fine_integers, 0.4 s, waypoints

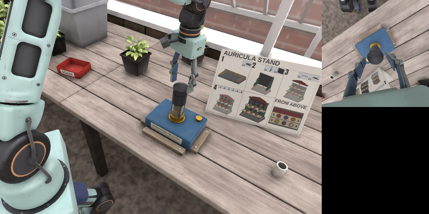R 532 159 254, 0 1 -100, -24 97 1, 74. Base. Camera 176 -346 697, 35 64 -68, 90 -44 5
53181,15921,25410,3862,-31149,-146,7368,0,0,0

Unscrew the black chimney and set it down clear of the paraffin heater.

53105,15949,20575,3882,-31163,-152,7367,3,-24,0
